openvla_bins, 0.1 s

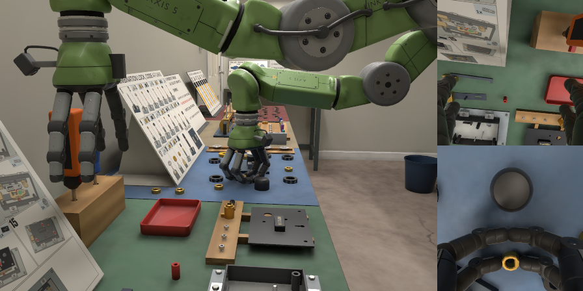R 70 93 954, 1 98 22, -83 13 -53, 0, tips 18 -8 130, 18 5 130, -18 17 130, -18 -17 130. L -169 13 513, 1 97 23, 4 -23 97, 126, tips 18 74 147, 18 -74 147, -18 -74 147, -18 74 147. Base. Camera 306, -1 -97 -23

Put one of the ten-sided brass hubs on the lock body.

128 125 127 128 128 128 0 128 128 128 128 128 128 128 128 128 128 128 128 128 128 128 128 128 128 255 128 128 128 128 128 128 128 128 128 128 128 128 128 128 128
